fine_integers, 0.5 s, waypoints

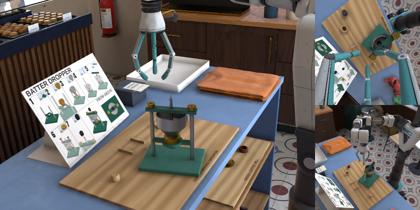R 529 9 308, 0 0 -100, -62 79 0, 50, tips 0 -31 200, 27 16 199, -27 16 199. Base. Camera -232 905 765, 58 -69 -43, -78 -63 -5
52945,934,30772,-10279,29675,18,5000,0,-3145,19962,2685,1557,19933,-2724,1622,19894,0,0,0

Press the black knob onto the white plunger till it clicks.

57562,-15879,20246,-12115,28987,66,5172,0,-3147,19938,2721,1564,19934,-2725,1611,19879,-7,-5,1
